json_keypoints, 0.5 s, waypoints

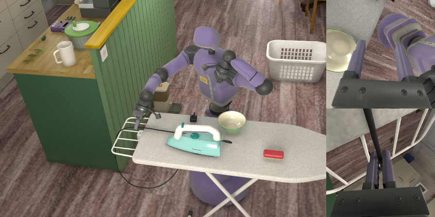R 589 -29 895, 58 11 -81, 63 57 52, 5. L 222 181 1077, 32 -25 -91, -57 -82 3, 44. Camera 1345 1321 2194, -45 -65 -61, -77 63 -9
{"right": {"points": [520.0, -42.8, 991.8, 581.1, -36.6, 888.0, 596.9, -22.3, 901.1]}, "left": {"points": [184.0, 211.9, 1186.9, 204.0, 154.9, 1078.3, 240.3, 207.7, 1076.2]}}

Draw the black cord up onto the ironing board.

{"right": {"points": [452.1, -74.6, 1045.8, 496.8, -73.1, 933.7, 516.9, -64.3, 944.5]}, "left": {"points": [183.4, 211.6, 1187.0, 203.5, 154.6, 1078.5, 239.7, 207.4, 1076.4]}}
